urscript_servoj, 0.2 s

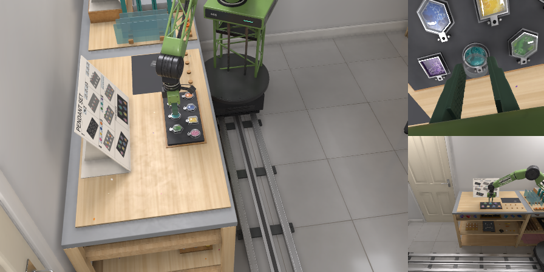R joints -5 51 74 0 55 65, 1023 80 58, 0 0 -100, 87 49 0, 32. Torso joints 603. Base. Camera 2161 705 1359, -61 -26 -75, -37 93 -3
servoj([-0.0827, 0.8838, 1.2980, 0.0017, 0.9613, 1.1423])
rq_move(176)
set_torso([0.603])
set_base([0.000, 0.000, 0.0000])

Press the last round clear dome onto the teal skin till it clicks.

servoj([-0.0824, 0.8863, 1.3005, 0.0023, 0.9566, 1.1711])
rq_move(190)
set_base([0.000, 0.000, 0.0001])
